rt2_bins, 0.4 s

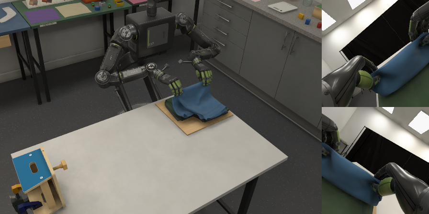R 508 -111 126, 66 18 -73, 72 14 68, 3, tips 17 41 123, 19 60 126, 4 58 126, -13 53 122, -28 54 109. L 507 76 122, 65 -17 -74, -73 15 -67, 2, tips 19 -42 122, 23 -61 127, 3 -58 126, -13 -54 122, -27 -53 109. Base. Camera 1794 -1176 1315, -64 46 -62, 56 83 5

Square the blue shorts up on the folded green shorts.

0 117 128 116 126 136 128 255 128 128 128 128 128 128 128 128 128 128 128 128 128 128 128 116 127 116 130 136 128 255 128 128 128 128 128 128 128 128 128 128 128 128 128 128 128 128 128 128
